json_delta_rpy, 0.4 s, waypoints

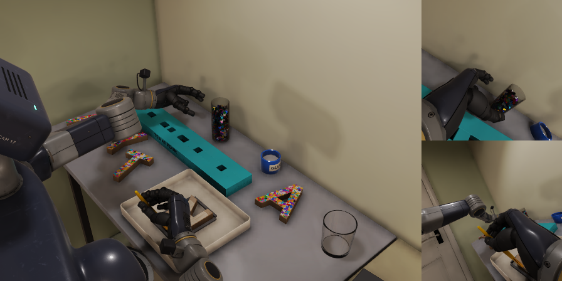R 324 62 173, -23 96 -17, 82 28 50, 4, tips 16 36 125, 21 55 126, 4 53 124, -12 51 121, -28 50 109. L 734 360 118, 49 -79 -38, -85 -53 0, 84, tips 15 2 124, 24 -96 126, 6 -96 125, -10 -40 66, -21 -39 59. Base. Camera -89 -632 926, 53 60 -59, 73 -68 -2

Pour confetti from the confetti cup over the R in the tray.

{"right": {"position": {"x": 49.7, "y": 53.2, "z": 5.9}, "rotation": {"roll": 0.0, "pitch": 0.1, "yaw": 0.1}, "grip": 0.00, "thumb": {"thumb_x": 0.0, "thumb_y": 17.0, "thumb_z": -6.0}, "index": {"index_x": -1.1, "index_y": -9.7, "index_z": -2.9}, "middle": {"middle_x": 0.7, "middle_y": -4.6, "middle_z": -1.7}, "ring": {"ring_x": 0.3, "ring_y": -1.7, "ring_z": -0.8}}, "left": {"position": {"x": 0.6, "y": 0.3, "z": -0.7}, "thumb": {"thumb_x": 0.0, "thumb_y": 0.2, "thumb_z": 0.0}, "index": {"index_x": 0.0, "index_y": 0.6, "index_z": 0.1}, "middle": {"middle_x": 0.1, "middle_y": 0.0, "middle_z": 0.0}, "ring": {"ring_x": -0.1, "ring_y": -0.1, "ring_z": -0.3}, "little": {"little_x": 0.3, "little_y": 0.0, "little_z": 0.0}}, "base": {"forward": -0.2, "left": 0.3, "turn_left": 0.0}}
